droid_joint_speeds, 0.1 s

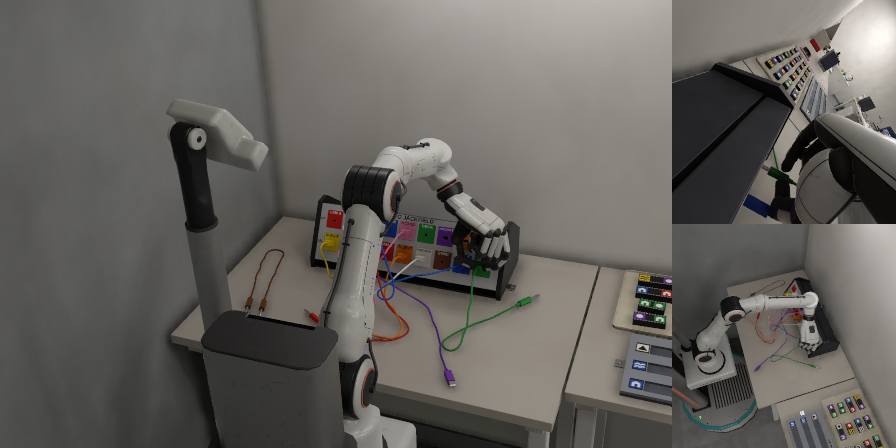R joints 0 31 80 -69 105 60, 621 -126 83, -29 1 -96, -1 -100 -1, 4, tips 24 49 155, 25 83 157, 9 64 89, -14 62 79, -31 59 72. Torso joints 363. Base. Camera -1007 -510 1178, 79 36 -50, 38 -92 -7

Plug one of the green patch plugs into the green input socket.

[0.10, -0.50, 0.60, 0.48, -0.65, 0.67, 0.93, 0.000, 0.000, 0.000, 0.000, 0.000, 0.000, 0.000, -0.009, 0.033, 0.000, -0.009, 0.027, 0.001, -0.009, 0.021, 0.000, 0.000, 0.000, 0.00]
